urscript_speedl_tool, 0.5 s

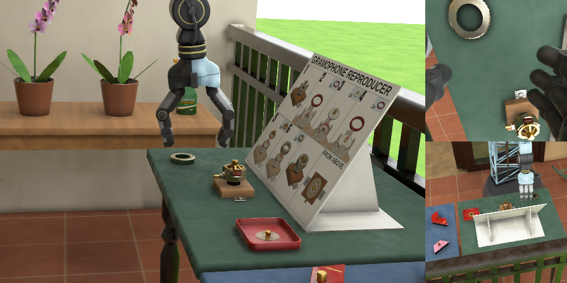R -12 372 1414, 11 99 2, 99 -11 4, 95, tips 0 -66 176, 30 55 178, 0 52 178, -30 54 178. Camera 453, 1 26 96, 100 -5 0

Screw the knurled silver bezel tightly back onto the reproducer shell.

speedl(in_tool([0.088, -0.047, 0.034, 0.20, 0.03, -1.00]), a=5)
rq_move(138)
set_thumb([0.000, 0.027, 0.000])
set_index([0.000, -0.012, 0.000])
set_middle([0.000, -0.007, 0.000])
set_ring([0.000, -0.010, 0.000])
